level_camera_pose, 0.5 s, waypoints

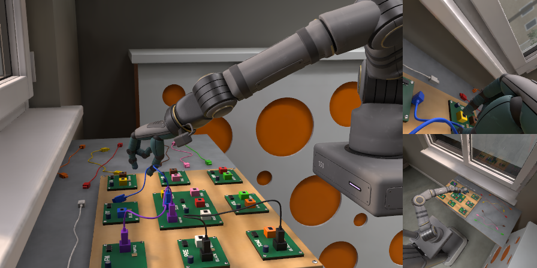R -116 255 843, -21 95 22, -88 -28 38, 11, tips 12 23 104, 13 56 105, 5 36 62. Base. Camera 1133, 0 22 98, 100 1 0
R471564461479595522412472538011t500500500i500500500m500500500 B500500500

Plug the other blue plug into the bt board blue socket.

R475553457479595522412472538011i500499500
